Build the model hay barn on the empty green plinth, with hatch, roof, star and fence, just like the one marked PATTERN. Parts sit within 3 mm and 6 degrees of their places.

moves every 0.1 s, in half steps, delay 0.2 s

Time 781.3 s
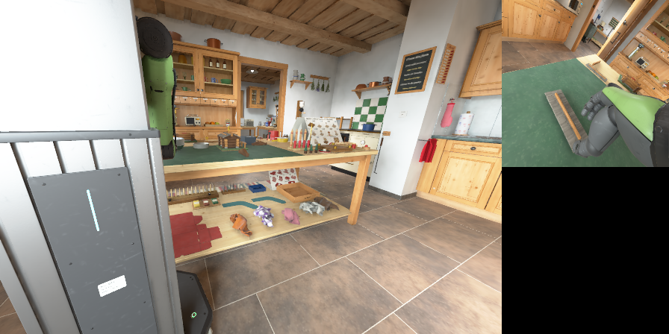C515 R376524471500600500447500585050t515515624i524579625m506579625r490540566e420526408

B499499443
B500499446
R500500500 B500499451
B499499456
R498500499 B499499461
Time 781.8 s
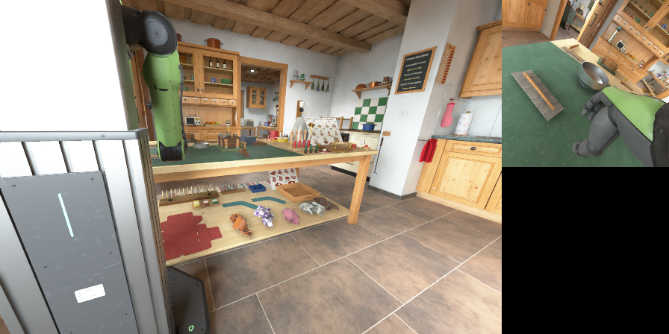C515 R401525475500600500465500594050t515515624i524579625m506579625r490540566e431526404

B500499466
B500499471
B499499477
B499499481
B500499486
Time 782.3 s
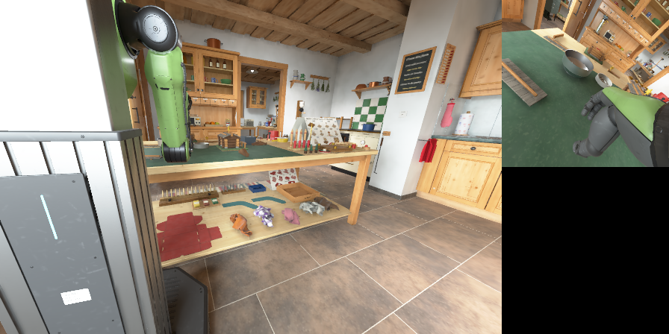C515 R415525474500600500476500597050t515515624i524579625m506579625r490540566e436526400

R499500502 B500499492
hold
hold
hold
R504504506500504500500 B500500500
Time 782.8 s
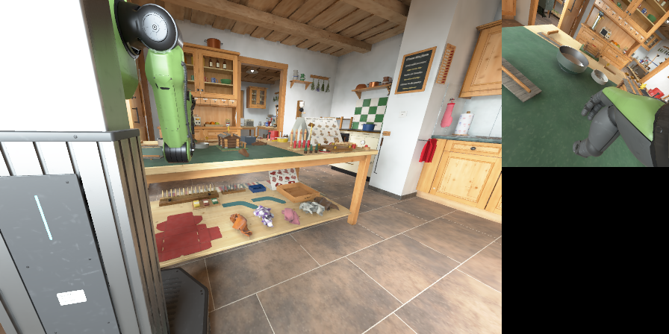C515 R418525474500600500479500598050t515515624i524579625m506579625r490540566e438526400

R511508516497508501500
R520512529495516502500
R528514539495524502500
R540516547497530503500
R549516553497534503500
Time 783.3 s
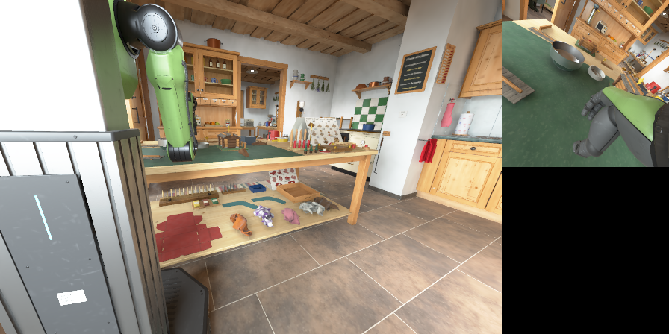C515 R422527479499600497490502599050t515515624i524579625m506579625r490540566e441525403

R557516554497536503500
R560514553497536503500
R562510552499536502500
R565506551501538503500
R568504548503538503500
